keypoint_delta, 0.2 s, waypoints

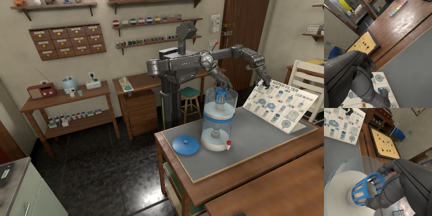R 314 415 842, -1 100 -1, 94 0 -35, 54, tips 12 7 105, 20 73 106, 5 74 105, -9 36 47, -18 35 43. L 662 506 1035, -1 100 0, -39 0 92, 34, tips 13 -7 93, 13 -71 93, 5 -37 62, -8 -34 56, -18 -33 50. Base. Camera 1570, -3 52 86, 100 7 0

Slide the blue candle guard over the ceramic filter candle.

R499538500514500495487499506t500517499i499493500m500491499r500500500l500500500 L500500500498500504502500496t500500500i500500500m500500499r500500499l500500500 B500500500
